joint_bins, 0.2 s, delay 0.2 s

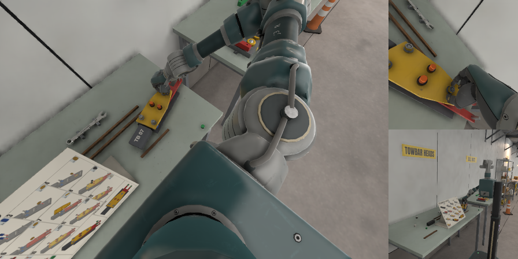R joints 95 71 -130 113 -140 28 -126, 478 -265 66, -1 -1 -100, 95 32 -1, 13, tips 15 27 124, 15 67 126, 7 43 74, -10 40 66, -22 39 60. Torso joints 796. Base. Head -49 69. Camera 89 -48 641, 23 -27 -93, -76 -65 0

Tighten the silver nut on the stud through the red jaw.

128 129 131 129 131 130 124 11 128 129 128 128 126 128 128 128 128 128 128 128 128 128 128 126 128 128 128 128 128
